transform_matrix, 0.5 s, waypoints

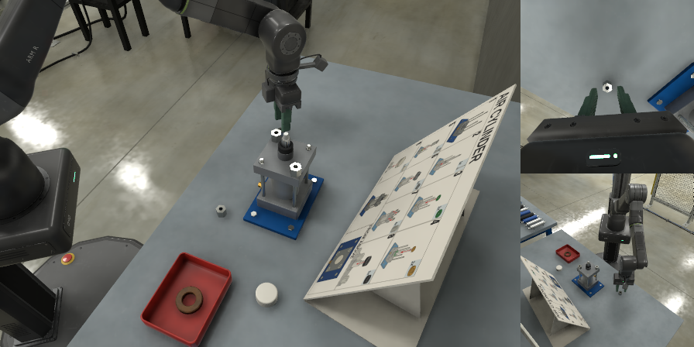R 689 59 49, 0 0 -100, 10 -100 0, 36. Base. Camera 501 -616 660, 12 64 -76, 97 -23 -4
matrix: 0.995 0.095 -0.003 0.689 0.095 -0.995 0.001 0.059 -0.003 -0.001 -1.000 0.049; gripper: 0.036
base: 0.000 0.000 0.000

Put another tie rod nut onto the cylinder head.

matrix: 0.995 0.095 -0.003 0.687 0.095 -0.995 0.000 0.059 -0.003 -0.001 -1.000 0.015
base: 0.000 0.000 -0.001
